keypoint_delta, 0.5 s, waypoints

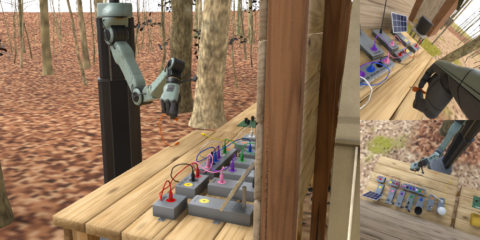R -37 403 1770, 0 100 5, -28 5 -96, 1, tips 23 41 129, 25 67 131, 8 54 75, -13 52 67. Base. Camera 625, 0 23 97, 100 2 0

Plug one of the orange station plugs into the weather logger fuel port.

R595469525462499485483498494t501509496i501492495m500500501r500500500 B500500500
